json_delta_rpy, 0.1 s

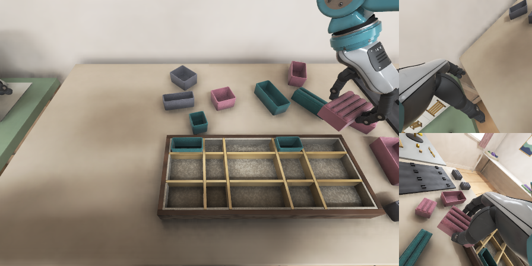R 483 -324 110, 9 -15 -98, -85 -53 0, 53, tips 16 11 124, 21 79 125, 4 79 126. L 456 427 126, 0 0 -100, -100 0 0, 96, tips 15 12 123, 21 -106 124, 4 -106 125. Base. Head 0 54. Camera 203 0 393, 59 0 -81, 0 -100 0

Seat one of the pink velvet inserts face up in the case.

{"right": {"position": {"x": -19.2, "y": 8.0, "z": -0.1}, "rotation": {"roll": 0.2, "pitch": 0.0, "yaw": -5.4}, "grip": 0.40}}
